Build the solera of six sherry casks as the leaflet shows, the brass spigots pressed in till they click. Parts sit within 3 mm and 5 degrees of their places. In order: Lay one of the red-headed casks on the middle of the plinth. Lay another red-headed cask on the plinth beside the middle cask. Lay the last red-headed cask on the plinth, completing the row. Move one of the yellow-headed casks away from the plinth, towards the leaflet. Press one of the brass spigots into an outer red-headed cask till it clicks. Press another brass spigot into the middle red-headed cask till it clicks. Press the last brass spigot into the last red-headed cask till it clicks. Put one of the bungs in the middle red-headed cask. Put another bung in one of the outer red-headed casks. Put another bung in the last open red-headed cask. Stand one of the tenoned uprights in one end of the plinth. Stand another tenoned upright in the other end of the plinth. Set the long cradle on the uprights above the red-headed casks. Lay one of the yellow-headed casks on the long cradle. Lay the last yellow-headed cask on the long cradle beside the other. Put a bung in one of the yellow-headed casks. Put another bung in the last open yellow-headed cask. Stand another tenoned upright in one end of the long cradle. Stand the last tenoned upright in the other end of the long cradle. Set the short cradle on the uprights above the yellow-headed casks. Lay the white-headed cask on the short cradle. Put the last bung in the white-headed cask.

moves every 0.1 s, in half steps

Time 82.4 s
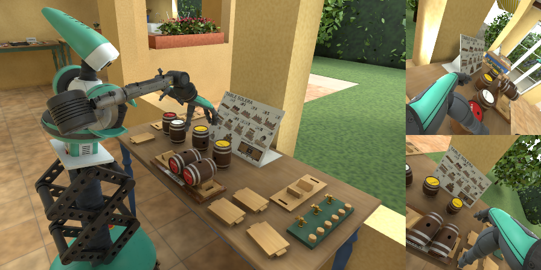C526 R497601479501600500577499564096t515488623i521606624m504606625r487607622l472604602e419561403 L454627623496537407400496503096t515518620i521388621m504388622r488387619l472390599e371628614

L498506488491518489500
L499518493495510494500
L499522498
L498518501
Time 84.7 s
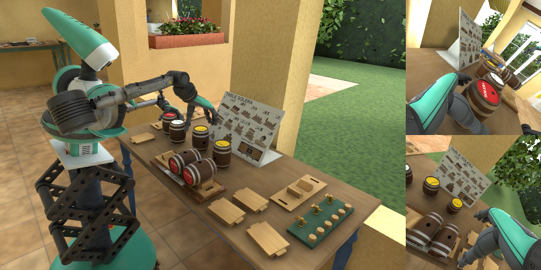C526 R497601479501600500577499564096t515488623i521606624m504606625r487607622l472604602e419561403 L453656616492533406400500509096t515518620i521388621m504388622r488387619l472390599e373635607

L499528490
L498516494
L497508497
L499502498
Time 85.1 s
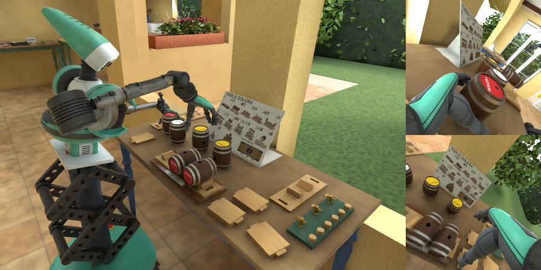C526 R497601479501600500577499564096t515488623i521606624m504606625r487607622l472604602e419561403 L452661614492534406400500509096t515518620i521388621m504388622r488387619l472390599e373636606

hold
hold
L500500500t500497502i500504502m500502502r500503502l500506504
Lt500491504i500509504m500508503r500509503l500510506
Lt500487504i500512504m500512503r500513503l501512507
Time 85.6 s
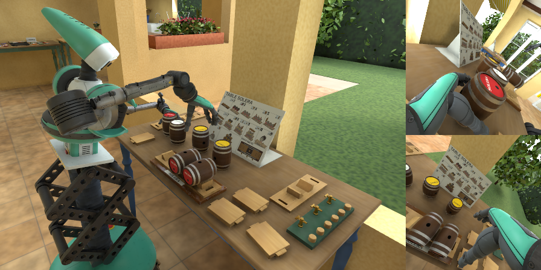C526 R497601479501600500577499564096t515488623i521606624m504606625r487607622l472604602e419561403 L452661614492534406400500509096t515516622i521392623m504390624r488390620l472395602e373636606

Lt500487503i500511503m500512502r500512501
Lt500491501i500508501m500510501r500511500
Lt500508498i500501500m500512500r500512500l500505502
Lt501500500i500505501m500501500r500502500l500502501
